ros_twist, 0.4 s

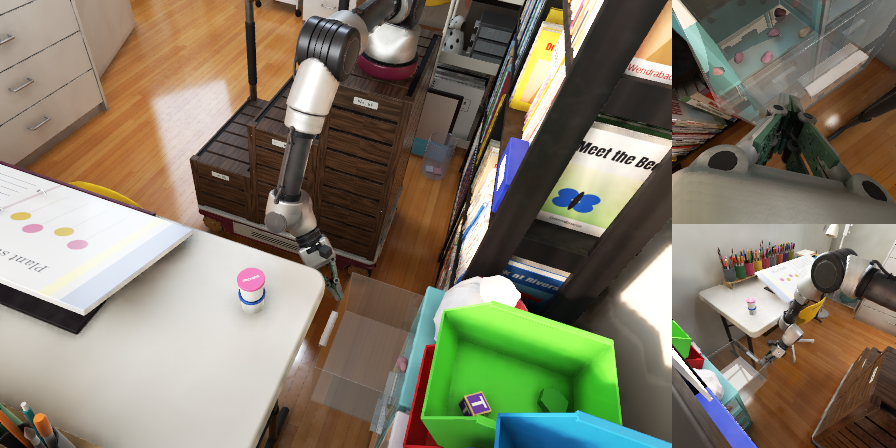R 344 -692 541, 64 -30 -71, -69 -64 -35, 0. Camera 473 -1341 1492, -16 67 -73, 94 33 9

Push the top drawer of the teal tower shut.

twist: {linear: {x: 0.218, y: 0.000, z: 0.001}, angular: {x: 0.00, y: 0.00, z: 0.00}}
gripper: {position: 0.000}
